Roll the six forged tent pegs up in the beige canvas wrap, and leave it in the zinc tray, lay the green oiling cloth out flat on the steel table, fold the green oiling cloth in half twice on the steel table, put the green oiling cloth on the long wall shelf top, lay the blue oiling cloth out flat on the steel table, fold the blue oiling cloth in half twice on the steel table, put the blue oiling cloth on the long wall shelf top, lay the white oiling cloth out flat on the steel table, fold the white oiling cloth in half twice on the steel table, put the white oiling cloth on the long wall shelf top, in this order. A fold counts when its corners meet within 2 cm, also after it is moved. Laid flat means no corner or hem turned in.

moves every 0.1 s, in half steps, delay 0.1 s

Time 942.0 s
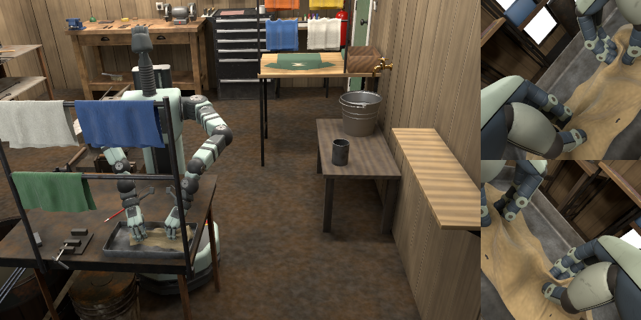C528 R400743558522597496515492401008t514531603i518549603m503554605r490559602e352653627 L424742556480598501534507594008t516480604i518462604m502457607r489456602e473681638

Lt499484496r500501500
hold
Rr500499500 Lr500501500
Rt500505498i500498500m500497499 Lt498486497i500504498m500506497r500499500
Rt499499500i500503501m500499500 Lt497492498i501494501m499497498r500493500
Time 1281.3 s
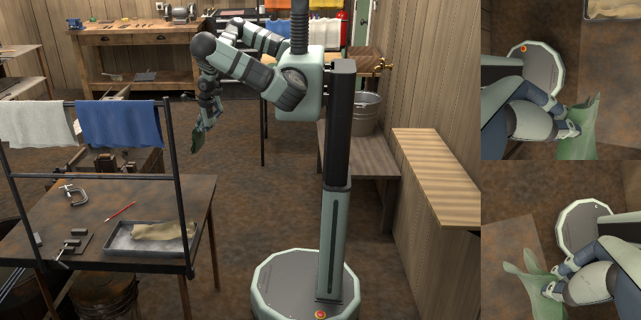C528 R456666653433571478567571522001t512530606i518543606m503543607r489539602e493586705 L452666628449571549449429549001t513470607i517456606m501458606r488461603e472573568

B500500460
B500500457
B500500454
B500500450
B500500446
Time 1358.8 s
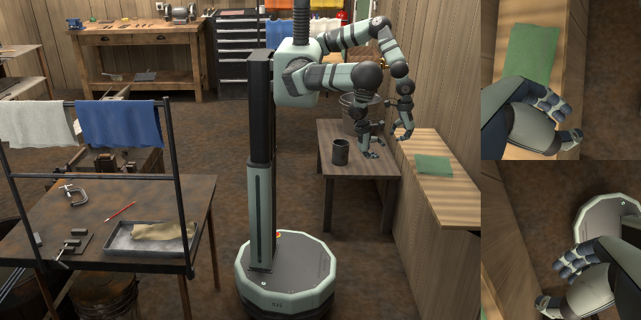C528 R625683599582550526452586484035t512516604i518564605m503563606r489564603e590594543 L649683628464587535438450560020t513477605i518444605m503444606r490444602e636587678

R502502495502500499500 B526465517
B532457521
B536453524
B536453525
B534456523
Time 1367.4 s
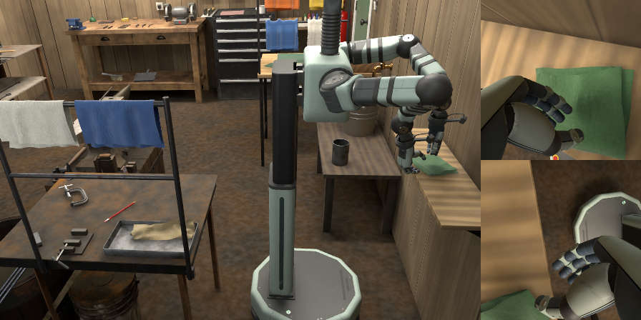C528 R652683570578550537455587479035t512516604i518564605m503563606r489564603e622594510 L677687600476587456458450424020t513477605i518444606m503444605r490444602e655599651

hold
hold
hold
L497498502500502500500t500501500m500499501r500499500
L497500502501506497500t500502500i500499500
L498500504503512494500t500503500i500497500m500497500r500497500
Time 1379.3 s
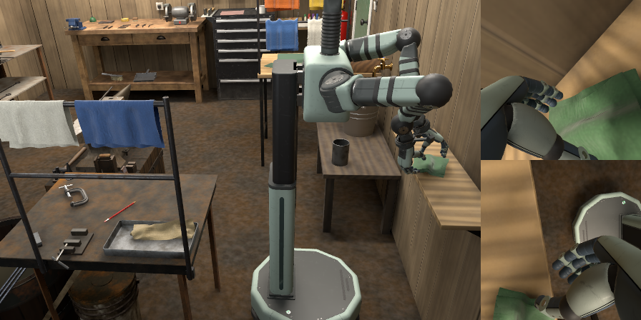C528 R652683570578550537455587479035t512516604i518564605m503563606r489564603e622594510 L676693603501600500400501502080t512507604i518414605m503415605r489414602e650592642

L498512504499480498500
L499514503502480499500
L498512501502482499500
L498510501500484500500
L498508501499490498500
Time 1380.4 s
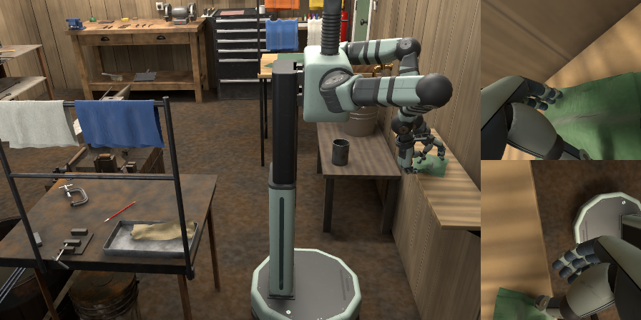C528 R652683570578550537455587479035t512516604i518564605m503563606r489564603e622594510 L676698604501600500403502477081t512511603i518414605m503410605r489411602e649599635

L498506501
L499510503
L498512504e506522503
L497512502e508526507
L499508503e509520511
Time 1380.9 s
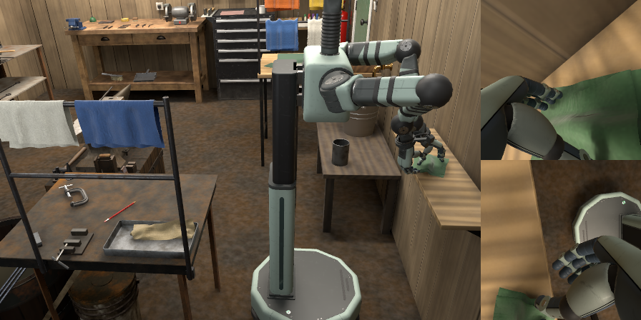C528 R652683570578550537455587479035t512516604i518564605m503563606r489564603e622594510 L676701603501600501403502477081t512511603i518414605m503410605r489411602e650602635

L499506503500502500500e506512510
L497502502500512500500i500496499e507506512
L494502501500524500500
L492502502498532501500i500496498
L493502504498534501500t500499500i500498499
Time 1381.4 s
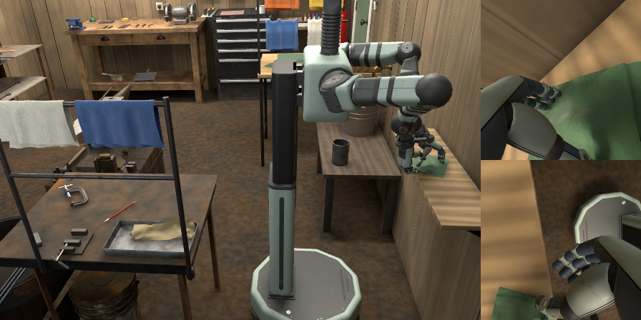C528 R652683570578550537455587479035t512516604i518564605m503563606r489564603e622594510 L676701603502600501401502486081t513511603i518411604m503410605r489411602e651603638

L493502504500534500500
L494502501500534500500i500501500m501502501
L494502501499534503500i500501501
L495502503499534503500
L497502502500534500500m501503501
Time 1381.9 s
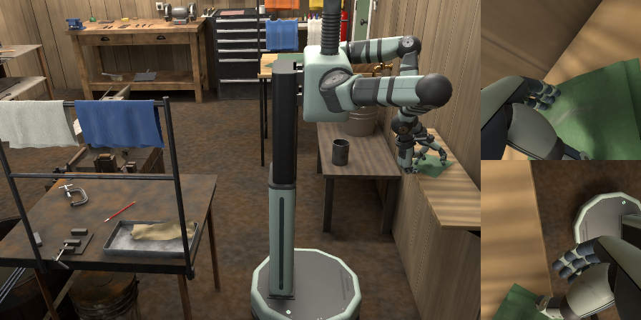C528 R652683570578550537455587479035t512516604i518564605m503563606r489564603e622594510 L675701603502600500401502516081t513511603i517410604m503409605r489411602e653599645

L497502502500534500500
L496502500499534503500
L497502502499534503500t499499500
L497504502501534502500m501503501
L494504501501534502500
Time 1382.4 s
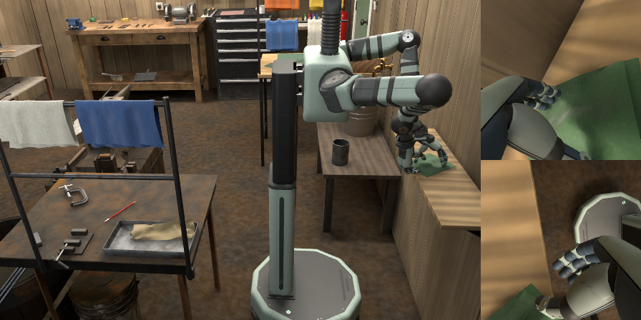C528 R652683570578550537455587479035t512516604i518564605m503563606r489564603e622594510 L675701604502600499412503547081t513510603i517410604m503410605r489411602e655594654

L494502501499536503500t499499500
L497502502499536503500t499498500
L497504502501534502500t499498500m502503501
L495504503501534502500t499498500
L494504501499536503500t500497500
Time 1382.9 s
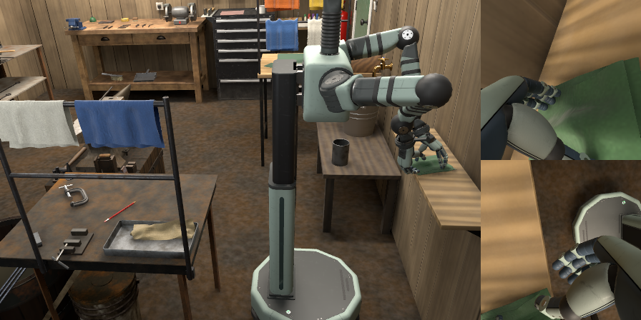C528 R652683570578550537455587479035t512516604i518564605m503563606r489564603e622594510 L675701603502600499430503572081t513509603i517410604m503411605r489411602e655593659

L494504501499536503500
L495504503501534502500
L495504503502534503500t500499501m501502500
L495504503502534503500
L495504503501534502500
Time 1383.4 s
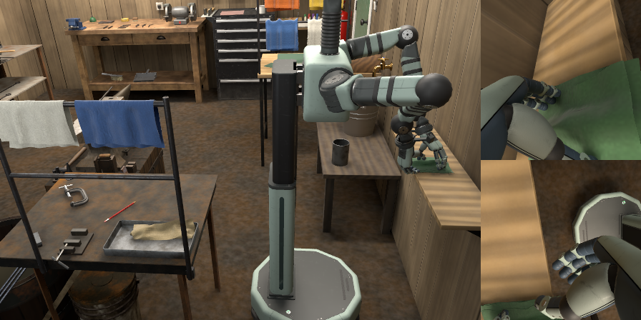C528 R652683570578550537455587479035t512516604i518564605m503563606r489564603e622594510 L675701603502600498453503588081t513507603i517410604m504411605r489411602e656593662

L495504503501534502500t499499500m501501501e504512507
L495504503501536502500
L495504503503536501500
L495504503503534501500
L494504501501534502500
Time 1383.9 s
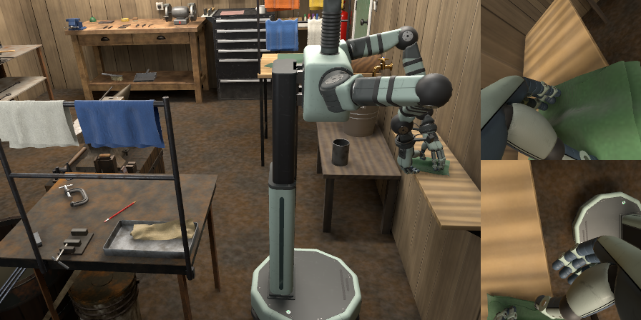C528 R652683570578550537455587479035t512516604i518564605m503563606r489564603e622594510 L674701603501600498482503598081t513506603i517410604m504410605r489411602e656594663

L495506503501534502500m500502500
L493504504503534501500
L493504504503534501500
L492504502503536501500
L492504502501534502500m501501501
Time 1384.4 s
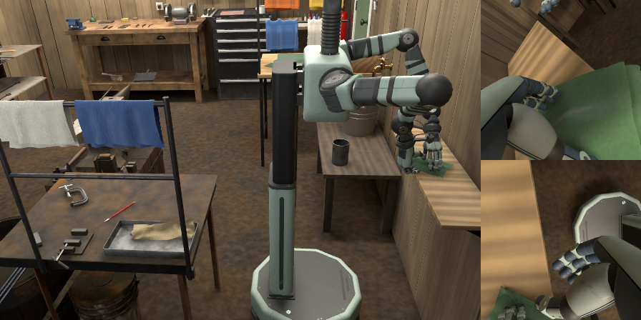C528 R652683570578550537455587479035t512516604i518564605m503563606r489564603e622594510 L674701603501600497512502599081t513506603i517410604m503411605r489411602e657596661

L493504504501534502500
L491504505503534501500t500499500
L490504503503534501500
L492504502503534501500
L492504502503536501500m502502501
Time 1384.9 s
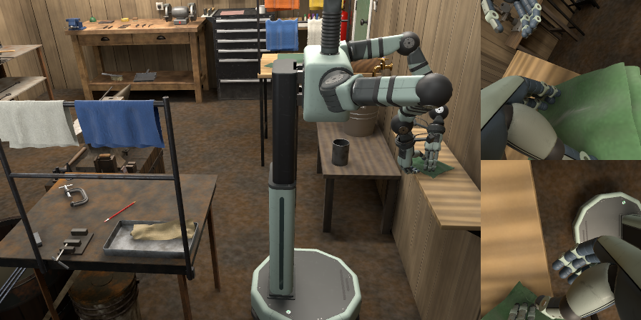C528 R652683570578550537455587479035t512516604i518564605m503563606r489564603e622594510 L673701603500600497541502591081t513506603i517410604m503410605r489411602e657599657

L490504503503536501500
L491504505503534501500
L491504505502534499500
L493504504502534499500
L493504504503532501500
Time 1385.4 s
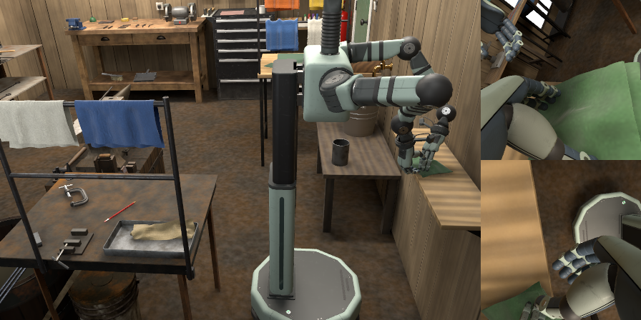C528 R652683570578550537455587479035t512516604i518564605m503563606r489564603e622594510 L671701604499600497570502572081t513506603i517410604m504410605r489411602e656603652

L495504503503520501500m501503500
hold
L496496505
L496486505
L498474504t500501500
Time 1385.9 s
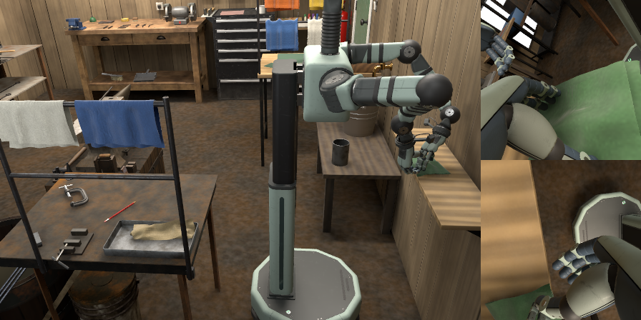C528 R652683570578550537455587479035t512516604i518564605m503563606r489564603e622594510 L671701604498600498577502563081t513506603i517410604m504412605r489411602e656603650

L498468501t500504500m500499500
L498472501m499498500
L497482502t500503500
L498490504
hold
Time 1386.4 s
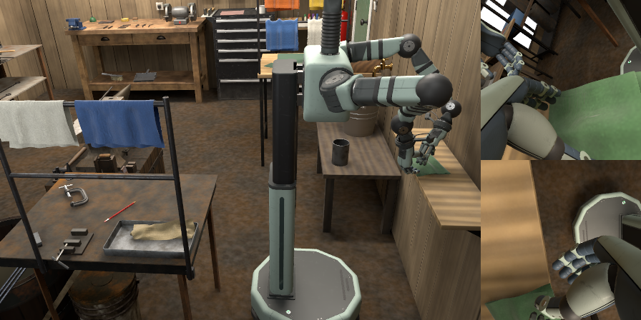C528 R652683570578550537455587479035t512516604i518564605m503563606r489564603e622594510 L671695604499600499577502563081t513510603i517410604m504411605r489411602e655599650

hold
hold
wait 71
L498498501500496500500
R497500502500498500500 L501498502500492500500
R494502506498496501500 L504498502500486500500
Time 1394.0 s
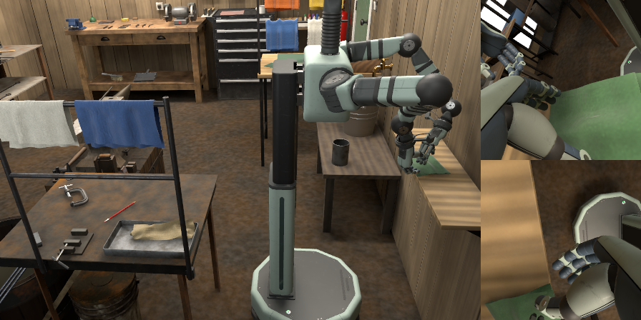C528 R652683570578550537455587479035t512516604i518564605m503563606r489564603e622594510 L671694604499600499576502565081t513511603i517410604m503411605r489411602e655598651

R492504507498496501500 L504498502499480498500
R492504509498494501500 L505496504499474498500
R492504509498492504500 L506496503500470500500
R492504509498492504500 L508496502500468500500
R492504509497494502500 L510498501500468500500
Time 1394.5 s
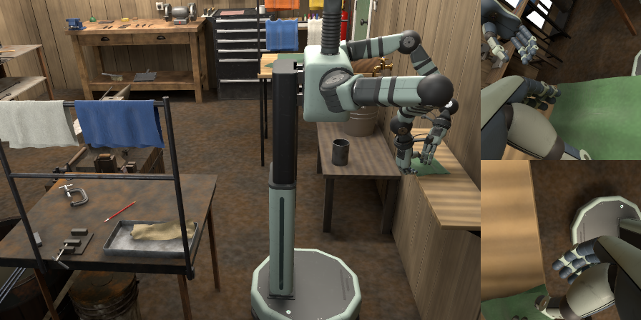C528 R650685572576552540454586476035t512516604i518564605m503563606r489564603e623595511 L673694604499600499563501578081t513511603i517410604m503411605r489411602e655596654

R491506508497494502500 L510500501500468500500
R492506509499492503500 L511500503500468500500e502498524
R492508509499492503500 L511500503499468498500
R492506509497490502500 L513502502499468498500
R492506509497490502500 L514504501500470500500
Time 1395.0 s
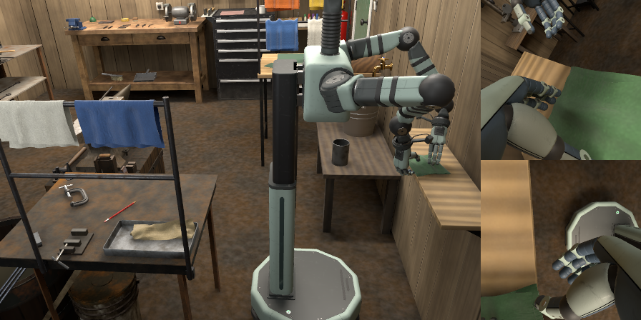C528 R648687574571555544454584470035t512516604i518564605m503563606r489564603e626595514 L677694604500600499534501594081t513511603i517410604m503411605r489411602e656594660

R493508511498490504500 L514508501500470500500
R494508510498492504500 L514510501499468498500
R494508510497492502500 L512512500499468498500
R494508510497490502500 L507512501500470500500
R497508511498490504500 L504510500500476500500
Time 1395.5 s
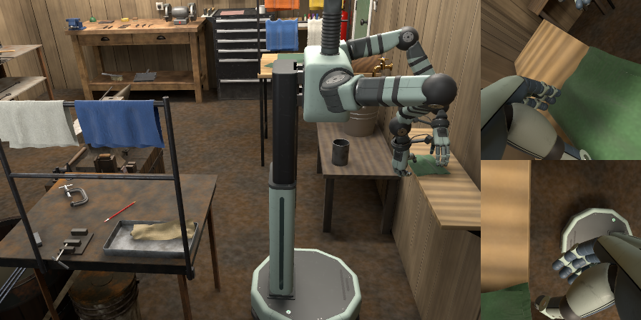C528 R647690576566558549455582464035t512516604i518564605m503563606r489564603e629596516 L681697604500600498505502600081t513511603i517410604m503411605r489411602e656595662

R499506510498490504500 L501510502500486500500
R498506508498490504500 L498512501
R499508507495490503500 L498514501
R500508509495490503500 L498512501
R501508511498490504500 L499508503
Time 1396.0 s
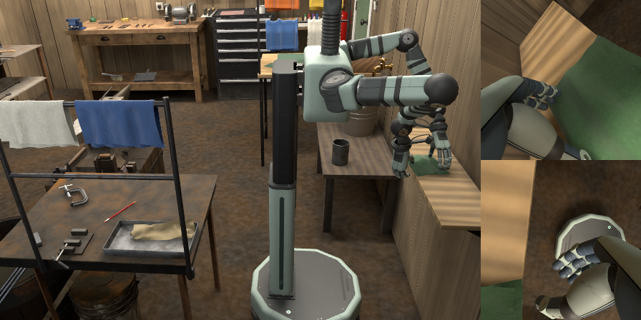C528 R647692578559562552456579457035t512516604i518564605m503563606r489564603e631597519 L681701603500600498496502600081t513511603i517410604m504411605r489411602e657597662

R500508512498490504500 L498506504
R502510512498490504500
R507512512496488505500 L497504502
R508510509497488502500 L494504501500504500500
R507506508497492502500 L492504502500510500500
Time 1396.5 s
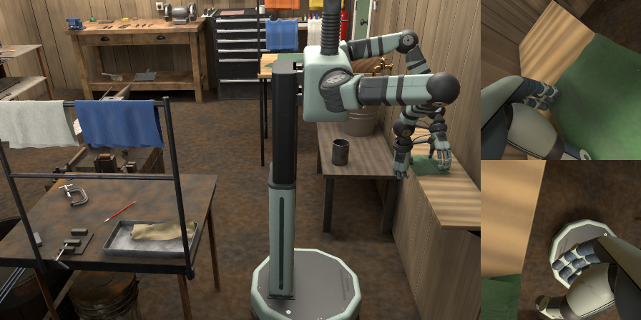C528 R647695581552565556457576451035t512516604i518564605m503563606r489564603e633598522 L681701603500600498496502600081t513511603i517410604m504410605r489411602e657598662

R506506506498494504500 L488504502503512501500
R503504505498492504500 L484504504503512501500t499499500
R503504505498492501500 L486504503503512501500
R506506506498494501500 L488502502504510500500
R507508508497492502500 L491498500513506499500
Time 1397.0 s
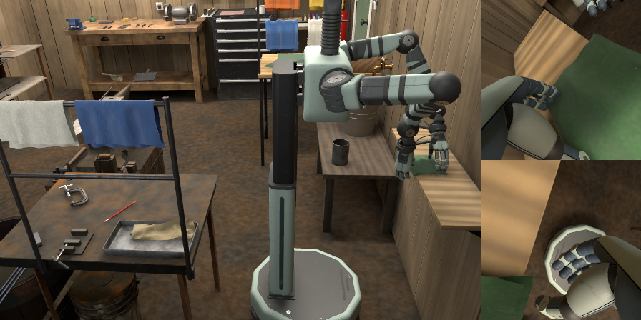C528 R649696583546567558459574446035t512516604i518564605m503563606r489564603e635598525 L680701604500600498505502600081t512511603i517410604m503409605r489411602e657598661

R507506508498490504500 L493492499522502499500t501500500m501502501
R506504506 L495490498528502500500
R502504503498496501500 L495492496527502499500
R499502503 L496494498520500498500m501503501
R499500503 L496498500513500499500
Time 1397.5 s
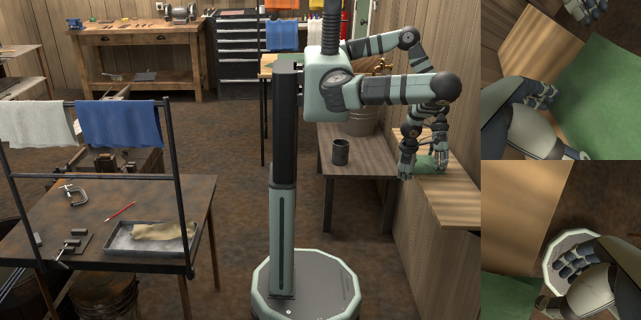C528 R651698584541569559461572443035t512516604i518564605m503563606r489564603e637599527 L679699603502599515508485599081t512510603i517410604m503410605r489411602e654592653

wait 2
Lm502502500
L496502505
hold
Lm501501501
hold
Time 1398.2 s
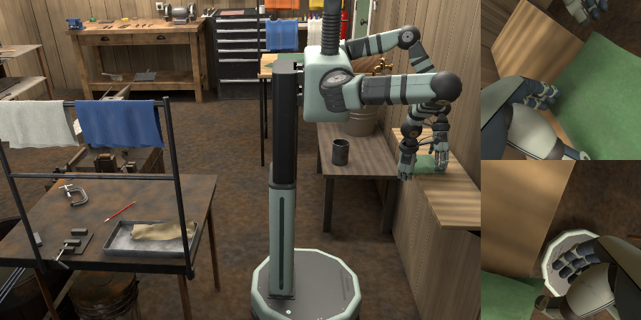C528 R651699585540570559461572442035t512516604i518564605m503563606r489564603e637599528 L679698603502598520508480598081t513510603i518410604m504411605r489411602e653591650

Lm500501501
hold
hold
hold
hold
Lm500500501
Lm500500501
Lm500500499
Lm500500499
L498504504503500501500
hold
Lm500500501
hold
hold
L498502504
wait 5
Lm500499500
hold
hold
hold
hold
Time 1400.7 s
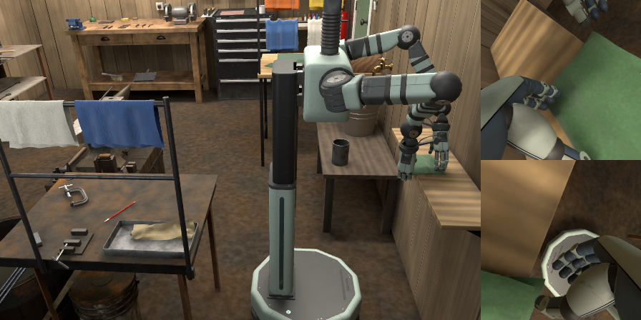C528 R651699585540570559461572442035t512516604i518564605m503563606r489564603e637599528 L679698603502598520508480598081t513510603i518410604m503410606r489411602e653591650

hold
Lm500500501
hold
hold
hold
hold
hold
Lm500499500
hold
hold
hold
hold
hold
Lm500500499
hold
hold
hold
hold
Lm500499501
hold
Lm500500501
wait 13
R499500503499498498500
R499504503498496497500
R498510505497496495500
R499512507496494493500 Lm500499501
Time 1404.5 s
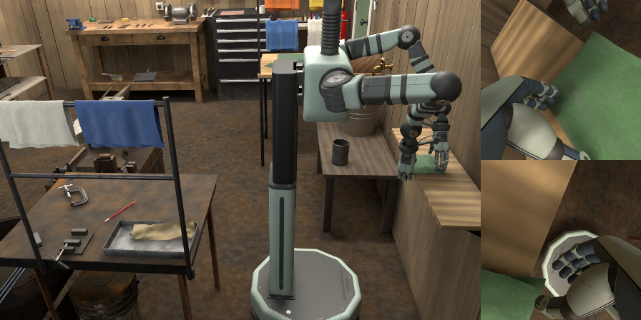C528 R651699585540569560463572441035t512516604i518564605m503563606r489564603e638599529 L679698603502598520508480598081t513510603i518410604m503410605r489411602e653591650

R500514509494492490500
R501514511493490488500
R502510512493490488500
R503506514494492490500
R503502517496494493500
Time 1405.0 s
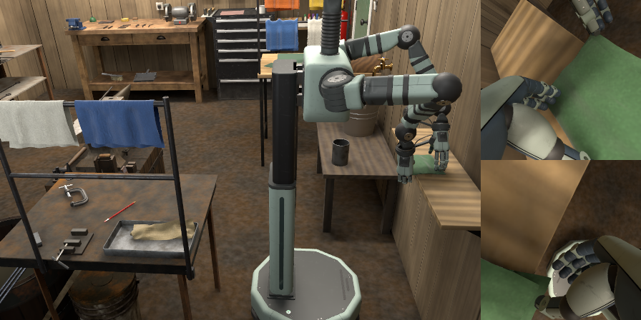C528 R652703587542569559475571434035t512516604i518564605m503563606r489564603e641602536 L679698603502598520508480598081t513510603i518410604m503410606r489411602e653591650

R504500519498496497500
R504500519498496497500e507508517
R504500516498496497500 Lm499499499
R502498508
R500496504
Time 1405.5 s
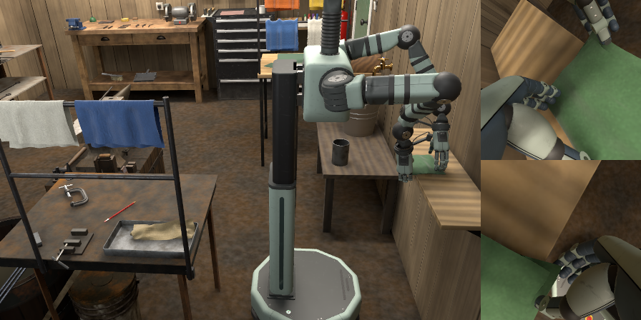C528 R653703592542569559481571432035t512516604i518564605m503563606r489564603e643603540 L679698603502598520508480598081t513510603i518410604m503410605r489411602e653591650

R499490503
R499486503
R499484503
R498484501 Lm500500501
R499486503
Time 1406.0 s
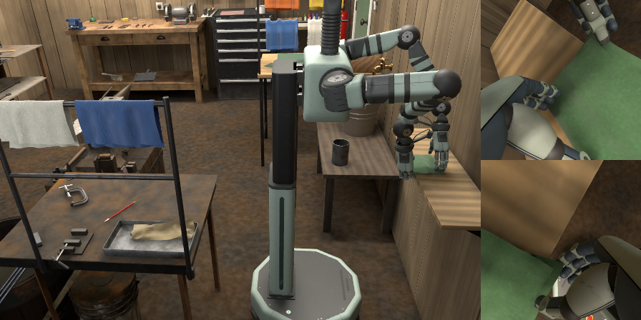C528 R654700592542568559481571432035t512516604i518564605m503563606r489564603e643600540 L679698603502598520508480598081t513510603i518410604m503410605r489411602e653591650

R502486503500504500500
R503488505
R501490506500504500500
R500494504
R499496503
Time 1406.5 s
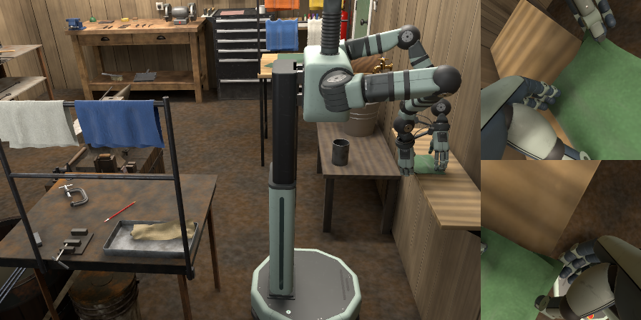C528 R654697593544568558479571433035t512516604i518564605m503563606r489564603e643598541 L679698603502598520508480598081t513510603i518410604m503410605r489411602e653591650

hold
hold
Lm501500500
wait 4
R499500498
hold
Lm499500500
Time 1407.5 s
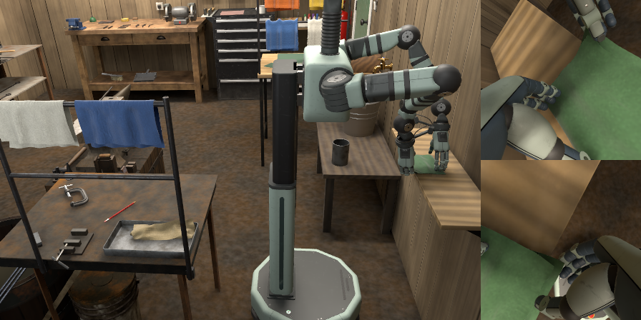C528 R655697593544568558479571433035t512516604i518564605m503563606r489564603e643598541 L679698603502598520508480598081t513510603i518410604m504410605r489411602e653591650

hold
hold
hold
hold
hold
hold
hold
hold
Lm500500501
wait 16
Lm500500499
hold
hold
hold
Lm500500501
hold
hold
hold
hold
hold
hold
Lm501501501
hold
hold
hold
R499498503500502500500 Lm500500501
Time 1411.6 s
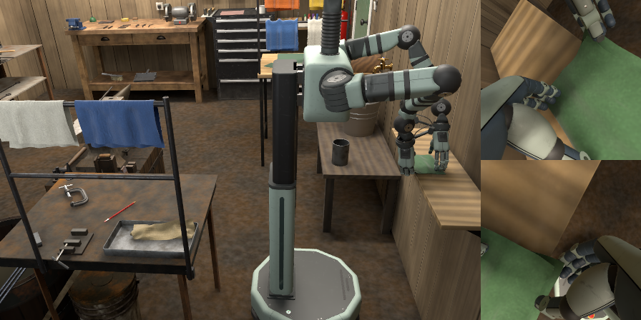C528 R655697593544568558479571433035t512516604i518564605m503563606r489564603e643598541 L679698603502598520508480598081t513510603i518410604m504411605r489411602e653591650

R500498504500504500500
R501498506501508502500
R503498510502510503500
R505498513503514505500
R506496515503516505500 Lm499500500
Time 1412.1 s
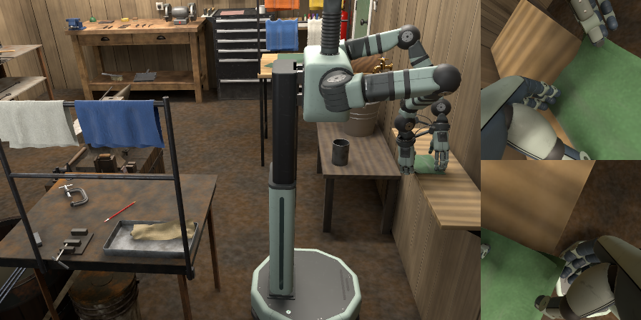C528 R656697594546569556473571435035t512516604i518564605m503563606r489564603e643598542 L679698603502598520508480598081t513510603i518410604m504410606r489411602e653591650

R506496515503518505500
R506498515503518505500
R506500515503518505500 Lm500500499
R506500515505518504500
R505498513505514504500
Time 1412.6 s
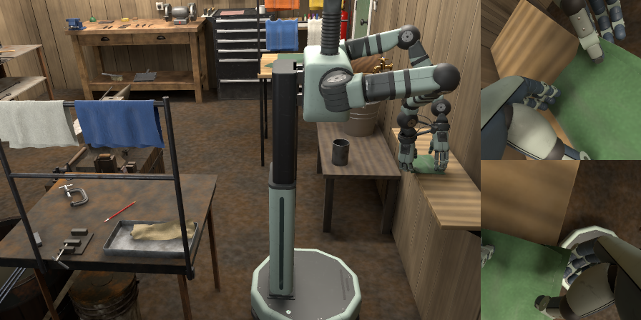C528 R658697598552569550458572444035t512516604i518564605m503563606r489564603e644598546 L679698603502598520508480598081t513510603i518410604m503410605r489411602e653591650

R503498510504512502500
R502498508502508503500
R501500506501506502500 Lm500500501
hold
hold
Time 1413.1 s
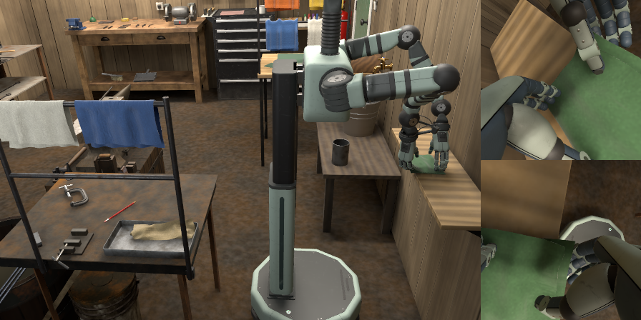C528 R659697600554569547453572449035t512516604i518564605m503563606r489564603e644599547 L679698603502598520508480598081t513510603i518410604m503410605r489411602e653591650

hold
hold
hold
Lm500501501
hold
hold
hold
hold
hold
hold
hold
hold
hold
hold
hold
hold
hold
Lm500500499
hold
hold
Lm500500501
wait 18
Lm500501501
hold
hold
hold
hold
hold
hold
hold
hold
hold
hold
Lm500500499
hold
hold
hold
Lm500500501
